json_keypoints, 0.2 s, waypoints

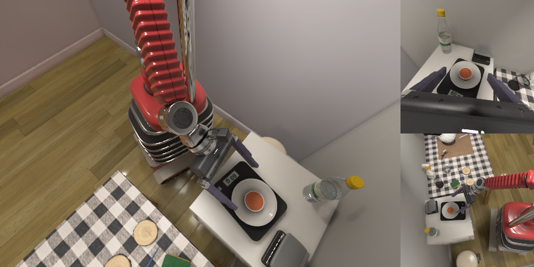R 29 617 145, -33 70 -63, 90 44 1, 127. Camera 194 638 685, -24 -37 -90, -85 53 1
{"arm": {"points": [69.0, 532.6, 220.2, -37.4, 584.6, 143.9, 95.2, 649.0, 145.3]}}

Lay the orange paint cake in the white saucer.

{"arm": {"points": [70.4, 528.1, 222.9, -36.1, 579.6, 146.4, 96.5, 644.3, 147.7]}}
